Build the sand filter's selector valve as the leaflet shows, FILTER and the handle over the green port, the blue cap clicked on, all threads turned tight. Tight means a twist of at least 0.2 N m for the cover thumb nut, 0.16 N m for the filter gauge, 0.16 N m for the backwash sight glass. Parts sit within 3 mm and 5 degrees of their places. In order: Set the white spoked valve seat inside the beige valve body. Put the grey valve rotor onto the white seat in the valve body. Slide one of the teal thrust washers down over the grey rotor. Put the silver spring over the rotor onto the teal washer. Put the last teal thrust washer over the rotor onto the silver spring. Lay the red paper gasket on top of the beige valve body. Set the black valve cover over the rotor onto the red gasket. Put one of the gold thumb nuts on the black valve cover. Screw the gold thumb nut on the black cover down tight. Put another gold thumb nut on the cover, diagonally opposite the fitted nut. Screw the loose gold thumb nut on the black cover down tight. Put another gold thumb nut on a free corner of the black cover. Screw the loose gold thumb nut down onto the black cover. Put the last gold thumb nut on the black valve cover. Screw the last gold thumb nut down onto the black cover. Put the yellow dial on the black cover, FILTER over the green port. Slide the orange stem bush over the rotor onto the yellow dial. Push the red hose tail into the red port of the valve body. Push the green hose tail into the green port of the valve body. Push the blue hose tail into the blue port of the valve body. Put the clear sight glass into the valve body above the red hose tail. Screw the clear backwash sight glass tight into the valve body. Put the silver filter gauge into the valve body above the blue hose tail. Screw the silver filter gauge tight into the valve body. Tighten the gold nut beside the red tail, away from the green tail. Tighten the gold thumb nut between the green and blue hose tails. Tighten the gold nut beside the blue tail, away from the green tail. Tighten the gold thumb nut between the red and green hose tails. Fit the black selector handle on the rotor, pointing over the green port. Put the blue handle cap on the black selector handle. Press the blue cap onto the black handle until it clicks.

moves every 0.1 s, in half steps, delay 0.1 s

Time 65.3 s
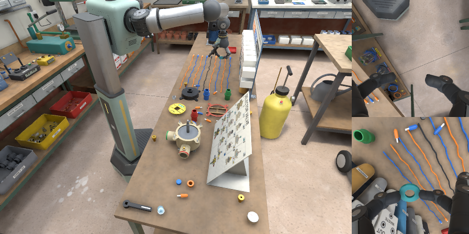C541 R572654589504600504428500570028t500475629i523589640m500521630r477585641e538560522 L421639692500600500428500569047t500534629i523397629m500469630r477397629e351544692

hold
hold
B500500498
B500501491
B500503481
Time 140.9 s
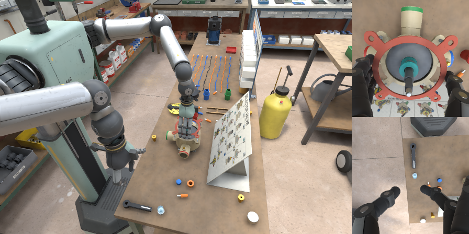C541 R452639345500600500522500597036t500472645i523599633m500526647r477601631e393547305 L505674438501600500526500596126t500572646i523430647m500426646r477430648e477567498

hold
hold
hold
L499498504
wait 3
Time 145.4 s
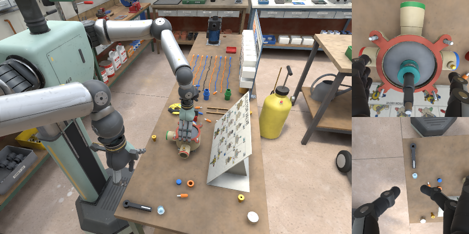C541 R452639345500600500522500597036t500472645i523599633m500526647r477601631e394547305 L506677438501600499526500596126t500579643i523422645m500421644r477422644e477570499

L503418546499486502500t500494501i500510501m500511501r500510501
L504446580499472502500t500499500i500510500m500510500r500510500e490470572
L505480600499464502500t500501500i500510500m500510500r500510500e487490583
L507506607499460502500t500497500i500510500m500510500r500511500e483504580
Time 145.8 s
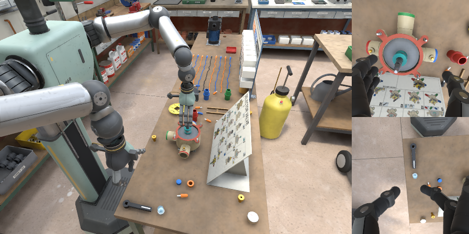C541 R452639344500600500522500597036t500472645i523599633m500526647r477601631e394546305 L506660447500600499516501599117t500569645i523435647m500435647r477435647e475560510

L506520611500458500500t500493500i500511500m500511500r500511500
L507520607500458500500t500490500i500511500m500512500r500511500
L505522609500458500500t500489500i500512500m500512500r500511500
L505522607499458502500t500489500i500512500m500512500r500512500
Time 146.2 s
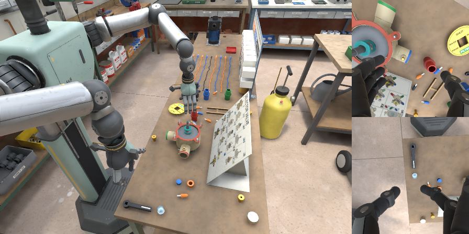C541 R452639345500600500522500597036t500472645i523599633m500526647r477601631e393547305 L508663471500600499485501599100t500565645i523448647m500447647r477448647e470562529

L507522609499458502500t500490499i500512500m500512500r500512500
L507522607500458500500t500490499i500511500m500512500r500511500e468514558
L505522607502460501500t500490500i500505500m500505500r500505500e471508548
L505520607502460501500t500489500i500505500m500505500r500505500
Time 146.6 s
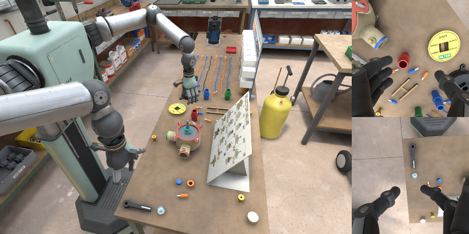C541 R452639345500600500522500597036t500472645i523599633m500526647r477601631e393547305 L510668494500600498455501589075t500553645i523461647m500461647r477461647e463567544

L507522607500458500500t500488500
L508522605500458500500t500489500
L508520605500460500500t500499500i500501500m500501500r500501500
L506520605502460501500t500490499i500506499m500507499r500506499
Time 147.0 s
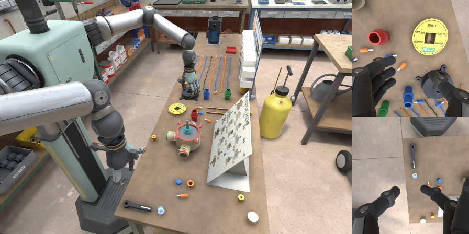C541 R452639345500600500522500597036t500472645i523599633m500526647r477601631e394547305 L512673517499600499430500571059t500542645i523466647m500465647r477466647e456570554

L506520605502458501500t500499500i500501500m500501500r500501500e483510518
L505522607502458501500t500495500i500499500r500499500e488510513
L507520601501460498500e489510512
L505522592501462498500i500498500r500498500
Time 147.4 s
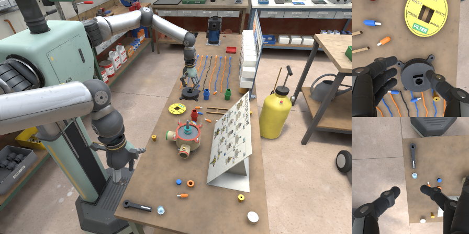C541 R452639345500600500522500597036t500472645i523599633m500526647r477601631e394546305 L514678541499600499411499546052t500538645i523468646m500468646r477468646e451572560

L504522580502470501500
L503522561502480501500
L502526533
L498528514501498498500
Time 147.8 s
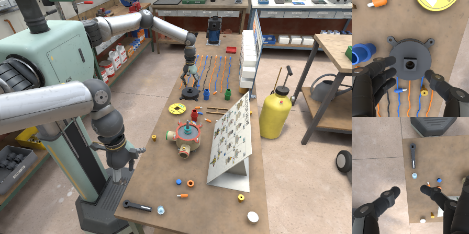C541 R452639345500600500522500597036t500472645i523599633m500526647r477601631e394546305 L515683558499600499403499525051t500536645i523466646m500467647r477466646e450576560

L498518501
hold
hold
hold
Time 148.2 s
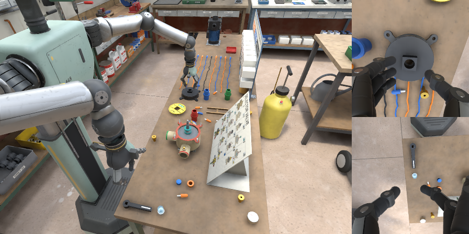C541 R452639345500600500522500597036t500472645i523599633m500526647r477601631e394546305 L515688560499600499403499524051t500536645i523466646m500467647r477466646e450578560

hold
hold
L499496496
hold
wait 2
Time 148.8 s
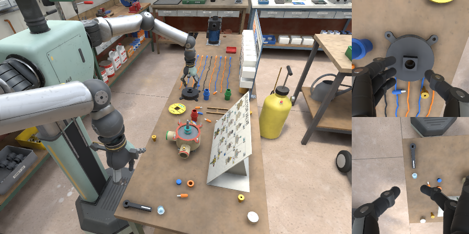C541 R452639345500600500522500597036t500472645i523599633m500526647r477601631e394546305 L515688559499600499403499524051t500536645i523466646m500467647r477466646e451578559

L498516499
L498536499
L498544499
L499540502
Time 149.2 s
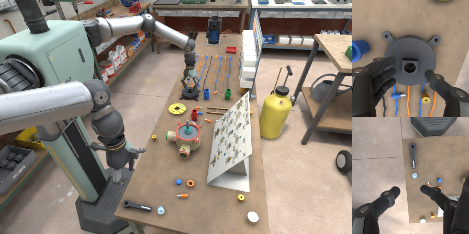C541 R452639345500600500522500597036t500472645i523599633m500526647r477601631e394546305 L515693559499600499403499524051t500536645i523466646m500467647r477466646e452580558

L498528501
L496516499
hold
L496500499500502500500m500499500
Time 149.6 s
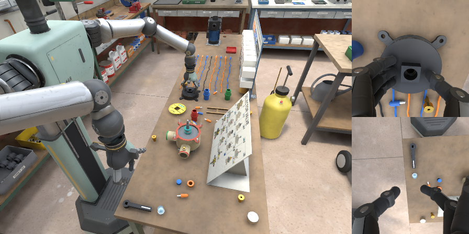C541 R452639345500600500522500597036t500472645i523599633m500526647r477601631e394546305 L515698560499600499403500524051t500536645i523466646m500467646r477466646e453584556

hold
L498500499t500498500i500502500m500501500r500501500
Lt500495500i500505500m500505500r500505500
Lt500491500i500508500m500508500r500508500
